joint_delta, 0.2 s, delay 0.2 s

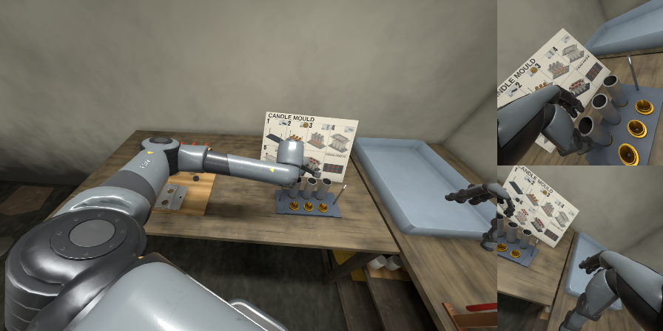R joints 2 90 6 130 74 -65 36, 515 -329 298, 0 -1 -100, 99 15 -1, 96, tips 17 -13 122, 29 106 123, 6 107 125, -18 107 121. L joints 58 51 -72 109 35 -66 73, 609 63 142, 2 -2 -100, -99 12 -2, 49, tips 17 -14 124, 27 -79 125, 6 -79 125, -13 -40 67. Torso joints 629. Base. Head 27 45. Camera 123 37 647, 63 32 -70, 46 -89 0

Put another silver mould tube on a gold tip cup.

R500500499500500500500500t500500500i500500500m500500500r500500500 L482640558606570499460501t500501500i500500500m500499500r500500500 B500500500
